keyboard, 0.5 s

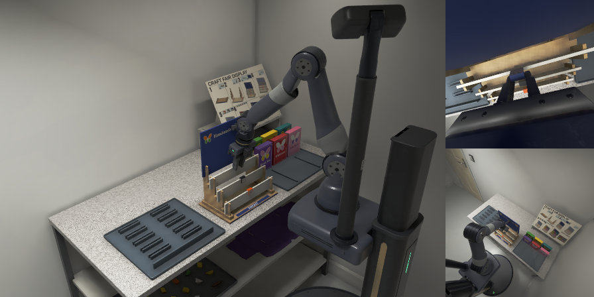R 43 853 1470, -16 97 17, 72 0 69, 26. Base. Camera 1821, -1 46 89, 100 2 0

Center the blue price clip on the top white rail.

> a2 f3 w3 k1 l1 x5
